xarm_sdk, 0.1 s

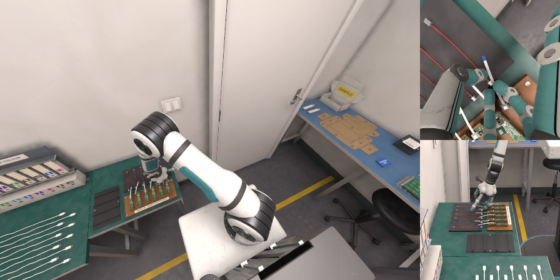R 528 269 823, 30 -7 -95, -93 20 -30, 18, tips 0 -20 146, 109 -35 132, 9 7 143, -12 15 147, -113 -37 129. Base. Camera 12 158 1731, 58 -26 -77, -40 -92 0
arm.set_servo_cartesian([527.9, 268.9, 823.2, -162.3, -0.2, -101.9])
arm.set_gripper_position(97)
arm.move_thumb(0.0, -19.9, 146.5)
arm.move_index(109.5, -35.5, 132.3)
arm.move_middle(9.5, 7.2, 142.6)
arm.move_ring(-11.9, 15.3, 146.5)
arm.move_little(-112.9, -36.7, 129.1)
base.move(0.0, 0.0, 0.0)

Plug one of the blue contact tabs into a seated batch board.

arm.set_servo_cartesian([524.8, 268.9, 817.2, -162.1, 0.0, -101.9])
arm.set_gripper_position(91)
arm.move_thumb(0.0, -17.4, 146.5)
arm.move_index(112.0, -36.5, 129.8)
arm.move_middle(9.9, 13.3, 146.2)
arm.move_ring(-10.4, 13.9, 146.7)
arm.move_little(-112.0, -36.4, 130.2)
